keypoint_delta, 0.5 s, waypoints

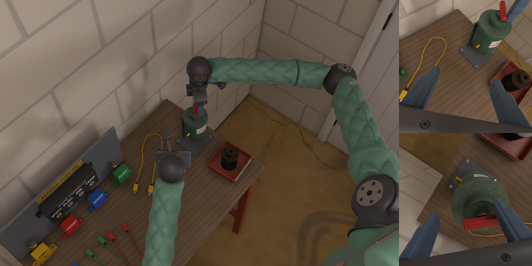R 11 1351 956, 0 100 1, 15 1 -99, 74. L -71 1299 722, 0 72 69, 100 0 -1, 70. Camera 1584, 1 85 52, 100 -1 0

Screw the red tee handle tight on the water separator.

R485500496501501503504500495 L501500501
